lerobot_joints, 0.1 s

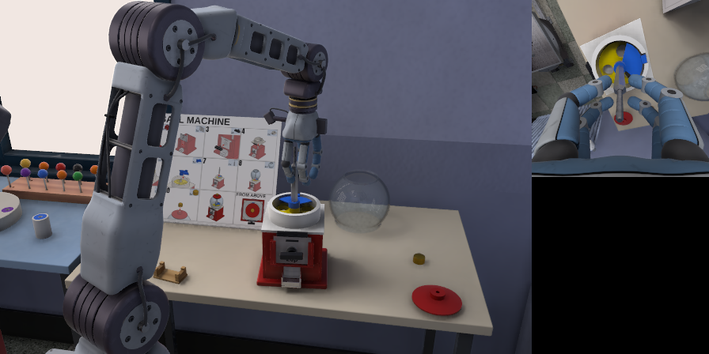R joints 28 13 97 0 70 -13, 757 -239 252, 0 0 -100, 97 -26 0, 22, tips 18 -19 147, 18 19 147, -18 19 146, -18 -19 146. Torso joints 271. Base. Camera -308 -373 728, 89 18 -41, 19 -98 -1
{"j1.pos": 28.4, "j2.pos": 12.9, "j3.pos": 97.3, "j4.pos": -0.2, "j5.pos": 69.7, "j6.pos": -13.5, "grip.pos": 18, "thumb_x.pos": 17.9, "thumb_y.pos": -19.1, "thumb_z.pos": 146.8, "index_x.pos": 18.4, "index_y.pos": 19.3, "index_z.pos": 147.0, "middle_x.pos": -18.4, "middle_y.pos": 18.7, "middle_z.pos": 146.4, "ring_x.pos": -18.4, "ring_y.pos": -18.8, "ring_z.pos": 146.4, "t1.pos": 271.0, "forward.pos": 0.0, "left.pos": 0.0, "turn_left.pos": 0.0}

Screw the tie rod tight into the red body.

{"j1.pos": 28.4, "j2.pos": 12.9, "j3.pos": 97.3, "j4.pos": -0.2, "j5.pos": 69.7, "j6.pos": -12.7, "grip.pos": 9, "thumb_x.pos": 18.0, "thumb_y.pos": -12.4, "thumb_z.pos": 145.3, "index_x.pos": 18.4, "index_y.pos": 10.7, "index_z.pos": 144.5, "middle_x.pos": -18.4, "middle_y.pos": 10.7, "middle_z.pos": 144.4, "ring_x.pos": -18.4, "ring_y.pos": -10.8, "ring_z.pos": 144.4, "t1.pos": 271.0, "forward.pos": 0.0, "left.pos": 0.1, "turn_left.pos": 0.0}
